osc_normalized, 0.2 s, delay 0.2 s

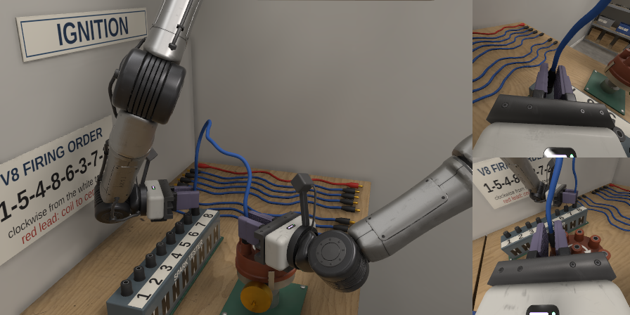R -199 120 182, 49 87 -4, 87 -49 0, 15. L -9 292 127, 51 -86 -8, -86 -51 0, 14. Base. Camera -857 -17 560, 91 22 -35, 24 -97 0

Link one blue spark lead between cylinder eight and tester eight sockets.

[0.000, 0.000, 0.000, 0.000, 0.000, 0.000, 0.36, 0.000, 0.000, 0.001, 0.007, 0.014, 0.000, 0.37, 0.000, 0.000, 0.000]
